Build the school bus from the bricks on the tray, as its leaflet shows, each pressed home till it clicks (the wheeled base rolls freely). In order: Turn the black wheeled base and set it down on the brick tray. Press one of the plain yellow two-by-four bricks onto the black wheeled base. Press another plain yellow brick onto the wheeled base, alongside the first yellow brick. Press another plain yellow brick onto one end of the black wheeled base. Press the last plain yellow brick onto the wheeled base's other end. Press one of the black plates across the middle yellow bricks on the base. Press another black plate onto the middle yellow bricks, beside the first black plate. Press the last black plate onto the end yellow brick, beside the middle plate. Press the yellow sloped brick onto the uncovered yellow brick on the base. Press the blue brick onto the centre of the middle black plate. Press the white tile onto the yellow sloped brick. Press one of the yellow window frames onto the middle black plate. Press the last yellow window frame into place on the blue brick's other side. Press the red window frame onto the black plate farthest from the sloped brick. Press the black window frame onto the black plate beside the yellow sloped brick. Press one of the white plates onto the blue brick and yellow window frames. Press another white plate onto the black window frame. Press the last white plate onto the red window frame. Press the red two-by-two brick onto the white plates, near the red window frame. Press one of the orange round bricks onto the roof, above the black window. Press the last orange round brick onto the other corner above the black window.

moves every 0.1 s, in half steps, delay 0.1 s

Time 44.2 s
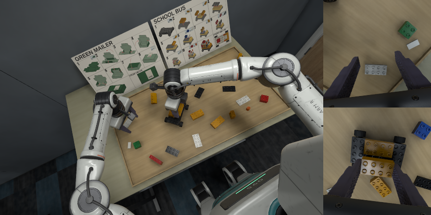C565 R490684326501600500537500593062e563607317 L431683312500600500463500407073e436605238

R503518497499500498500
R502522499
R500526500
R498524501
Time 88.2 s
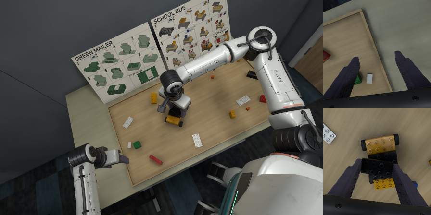C565 R487683323500600500422500562063e558612347 L418683266500600500402500480073e448612197

R478498477499472502500
R481500480499476502500
R487500486500482500500
R492500491500488500500
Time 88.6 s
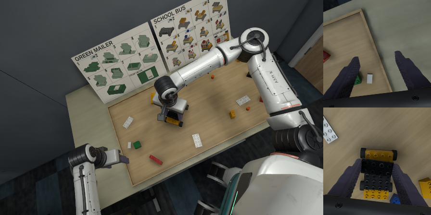C565 R482683317500600500410500543063e552610345 L418683266500600500402500480073e448612197

R495500494
hold
R500500500500500500500
hold
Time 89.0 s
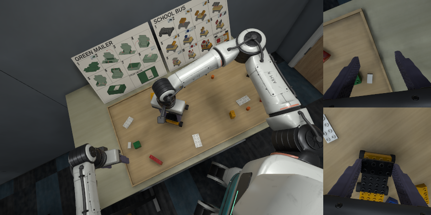C565 R481683316500600500407500537063e551610344 L418683266500600500402500480073e448612197

hold
R500514500
R499528498
R501526498
R500516500
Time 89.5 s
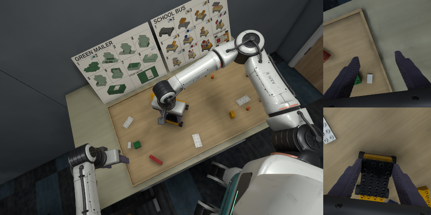C565 R481687316500600500407500537063e550611345 L418683266500600500402500480073e448612197

R500510500
R500510500
hold
hold
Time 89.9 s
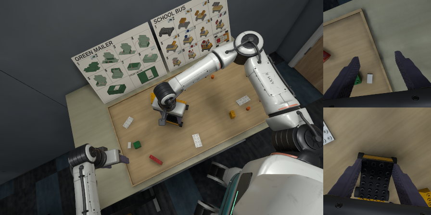C565 R481688316500600500407500538063e550612345 L418683266500600500402500480073e448612197

hold
R499522502
R499536502
R501538502
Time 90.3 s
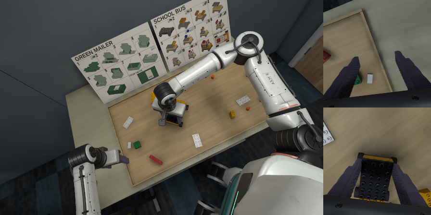C565 R481689316499600500407499538063e550613345 L418683266500600500402500480073e448612197

hold
hold
hold
hold
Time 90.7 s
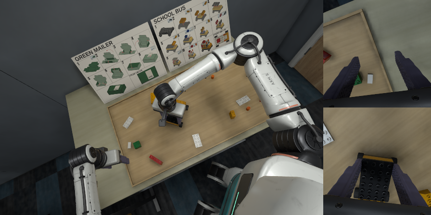C565 R481689315499600500407499537063e550613345 L418683266500600500402500480073e448612197

R503516505500500500510
R503504505
R501500502
hold
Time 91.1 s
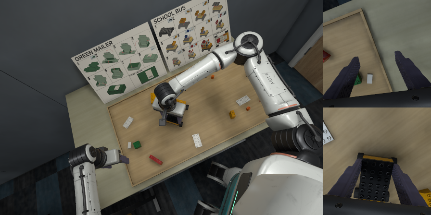C565 R481689316499600500407500538072e550613345 L418683266500600500402500480073e448612197

hold
R500496500
R500486500
R498474501501502498505
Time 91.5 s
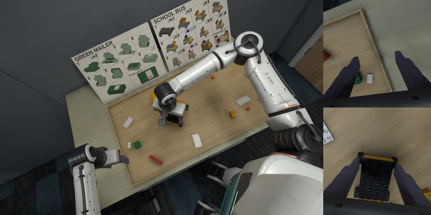C565 R481689316499600500407500537073e550613345 L418683266500600500402500480073e448612197

R489470516501512498500
R479476527500524500500
R475488536500532500500e489492495
R471496542500534500500e485492494
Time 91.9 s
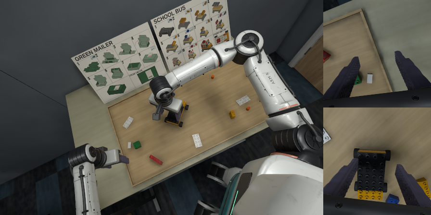C565 R478683320500600500413500549078e549611344 L418683266500600500402500480073e448612197

R471498542500536500500
R469500541502536501500
R471502542502536501500
R471502542500536500500
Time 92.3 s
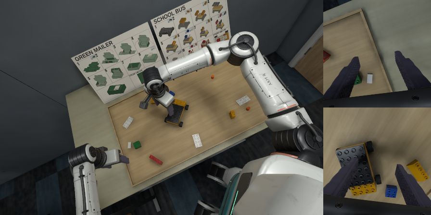C565 R471683329500600500430500571078e546610343 L418683266500600500402500480073e448612197

R471502542500536500500
R469502541501534502500
R471504542501534502500
R472508540502536501500
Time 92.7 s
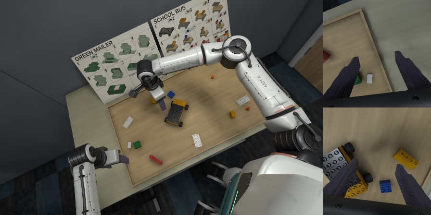C565 R465683339500600500452500588078e541611341 L418683266500600500402500480073e448612197

R471512542502536501500
R469516541502536501500
R470518539500534500500
R472516538500532500500
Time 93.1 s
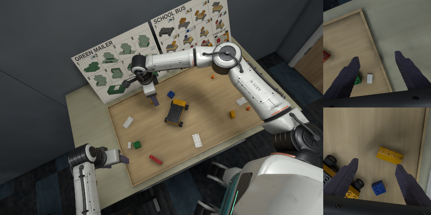C565 R458686348500600500478500598078e534614338 L418683266500600500402500480073e448612197

R479512529502526501500
R486508521501518502500
hold
hold
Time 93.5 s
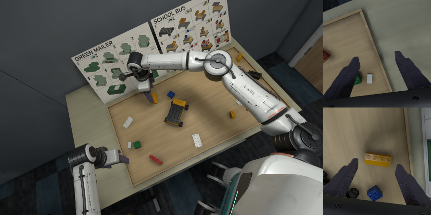C565 R454689353500600500496500600078e527617334 L418683266500600500402500480073e448612197

hold
R499500502
hold
hold
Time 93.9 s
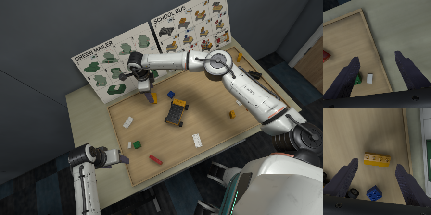C565 R454688354500600500495500600078e527617334 L418683266500600500402500480073e448612197

R500518500
R500536500
R502550501
R502550501501502498491
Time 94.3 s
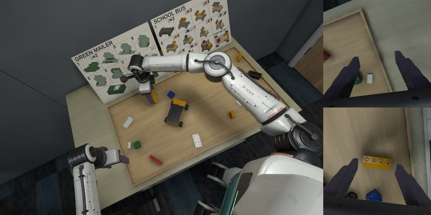C565 R454694354500600500495500600078e527619334 L418683266500600500402500480073e448612197

R500538500
R498522499
R500512500
hold
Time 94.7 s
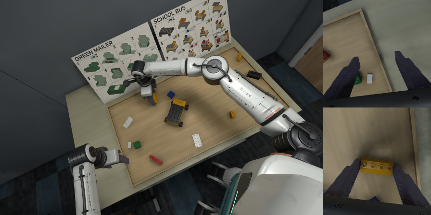C565 R454701354501600500496500600069e526623334 L418683266500600500402500480073e448612197

hold
R500498500499500502460
R500498500499500502460
R500500500500500500490
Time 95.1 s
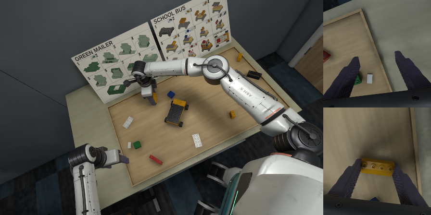C565 R454701354500600500496500600063e526623334 L418683266500600500402500480073e448612197

R498500499500500500490
R500496500500500500490
R500478500
R502458499500498500500
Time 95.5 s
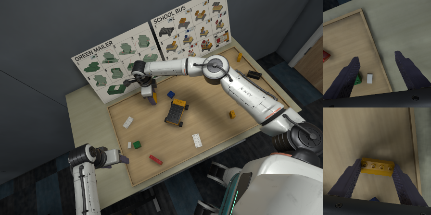C565 R454700354500600500496500600063e526623334 L418683266500600500402500480073e448612197

R510444495500490500500
R519440491501482498500e526462510
R531450486501472498500e535466517
R539466482498466499500e544474521
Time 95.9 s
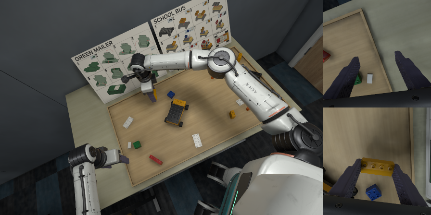C565 R457688352500600501486499599063e530616336 L418683266500600500402500480073e448612197

R538476484498466499500
R538482484500464500500
R539486482501464498500
R539490482499464498500
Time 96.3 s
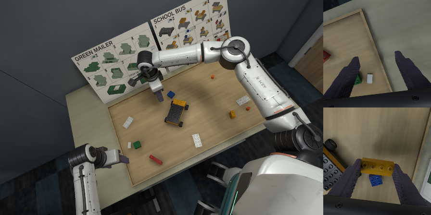C565 R466683348499600501459499591063e540612341 L418683266500600500402500480073e448612197

R539494482498464499500
R539496482498466499500
R539500482500466500500
R539502482501464498500
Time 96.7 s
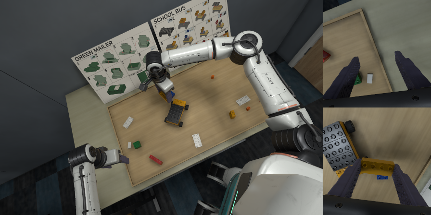C565 R475682344500600500436500577063e549611344 L418683266500600500402500480073e448612197

R539500482499464498500
R539500482498464499500
R536500484500466500500
R534500485500470500500
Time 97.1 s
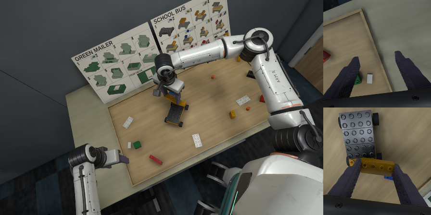C565 R483682341500600500417499556063e557612347 L418683266500600500402500480073e448612197

R529502488499474498500
R524502490499480498500
R517500492500486500500
R509500497500492500500
